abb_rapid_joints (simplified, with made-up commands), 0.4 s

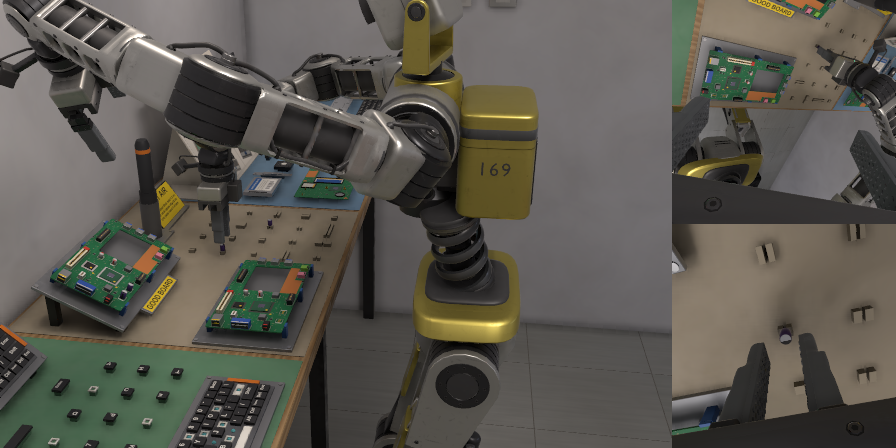R joints 78 42 -95 96 -100 79 -125, 456 -189 896, 0 0 -100, 0 -100 0, 24. L joints 126 43 -109 73 -36 91 -139, 475 180 1243, -9 -54 -83, 16 -83 53, 110. Torso joints 460. Base. Camera -37 1197 1569, 17 -90 -41, -98 -18 -2
T_ROB_R: MoveAbsJ [78.4,42.5,-94.6,96.0,-99.8,78.6,-125.3], v10, fine, tool0;
T_ROB_R: g_MoveTo 24.3;
T_ROB_L: MoveAbsJ [125.7,43.1,-108.9,73.5,-35.8,90.9,-139.2], v10, fine, tool0;
T_ROB_L: g_MoveTo 110.0;
Set_torso [460.3];
Set_base [0.0,0.0,0.0];

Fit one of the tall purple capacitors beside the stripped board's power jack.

T_ROB_R: MoveAbsJ [78.3,42.4,-94.7,95.7,-100.0,78.5,-125.3], v10, fine, tool0;
